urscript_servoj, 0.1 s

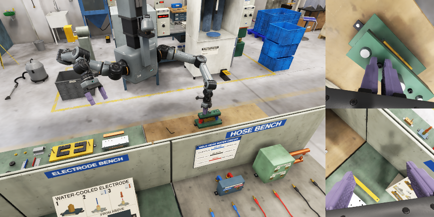R joints 60 135 -30 127 -64 31 -92, 301 -520 1443, 59 -1 -81, 34 -90 26, 94. L joints 72 43 -91 82 -75 -11 132, 515 294 986, 0 1 -100, -8 100 1, 13. Torso joints 589. Base. Camera 1206 -856 2072, -58 53 -62, 69 72 -3
servoj([1.0479, 2.3582, -0.5307, 2.2219, -1.1170, 0.5489, -1.6114]) # right
rq_move(0) # right
servoj([1.2644, 0.7533, -1.5920, 1.4245, -1.3114, -0.1897, 2.2975]) # left
rq_move(221) # left
set_torso([0.589])
set_base([0.000, 0.000, 0.0000])

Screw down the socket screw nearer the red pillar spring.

servoj([1.0488, 2.3582, -0.5321, 2.2225, -1.1169, 0.5482, -1.6116]) # right
servoj([1.2373, 0.7519, -1.5487, 1.4152, -1.3316, -0.2085, 2.7371]) # left
set_base([0.000, 0.000, -0.0001])
